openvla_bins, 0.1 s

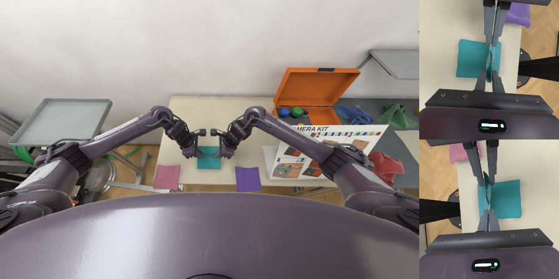R 35 77 692, -41 54 73, 1 -80 60, 2. L -45 76 692, 41 54 73, -1 81 -59, 13. Base. Head 0 60. Camera 727, 0 -49 -87

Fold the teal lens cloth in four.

128 122 137 121 128 128 8 128 123 137 121 128 128 25 128 128 128 128 128
